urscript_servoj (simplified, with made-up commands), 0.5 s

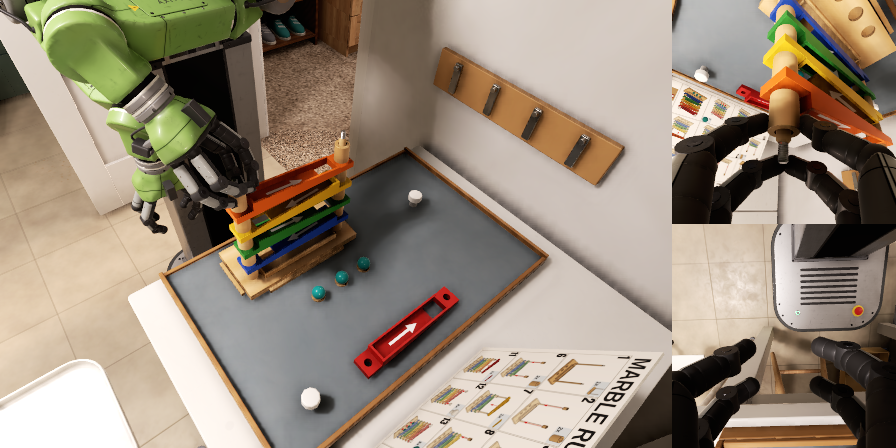R joints -9 -51 10 119 31 -99 -51, 134 -186 799, -9 0 -100, 0 100 0, 44, tips 18 -30 146, 18 30 147, -18 30 146, -18 -30 147. L joints -71 -9 72 37 17 -143 67, 346 -124 1014, 49 41 -77, -64 77 0, 19, tips 18 17 147, 18 -18 147, -18 -6 143, -18 7 143. Torso joints 822. Base. Camera 751 -303 1446, -48 44 -76, 62 78 6
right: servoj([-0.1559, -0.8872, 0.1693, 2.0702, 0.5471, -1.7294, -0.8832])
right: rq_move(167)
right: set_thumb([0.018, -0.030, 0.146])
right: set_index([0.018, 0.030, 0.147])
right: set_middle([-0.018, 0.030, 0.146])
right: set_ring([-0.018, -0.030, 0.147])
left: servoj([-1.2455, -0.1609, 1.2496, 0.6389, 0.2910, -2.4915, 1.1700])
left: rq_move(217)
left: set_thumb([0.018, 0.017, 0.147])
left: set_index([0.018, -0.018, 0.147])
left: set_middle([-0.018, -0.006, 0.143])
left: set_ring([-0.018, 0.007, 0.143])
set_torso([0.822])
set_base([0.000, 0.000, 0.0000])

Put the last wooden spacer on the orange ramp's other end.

right: set_middle([-0.018, 0.029, 0.146])
left: servoj([-1.2449, -0.1654, 1.2449, 0.6448, 0.2855, -2.4810, 1.1632])
left: rq_move(187)
left: set_thumb([0.018, 0.026, 0.147])
left: set_index([0.018, -0.026, 0.147])
left: set_middle([-0.018, -0.019, 0.144])
left: set_ring([-0.018, 0.020, 0.144])
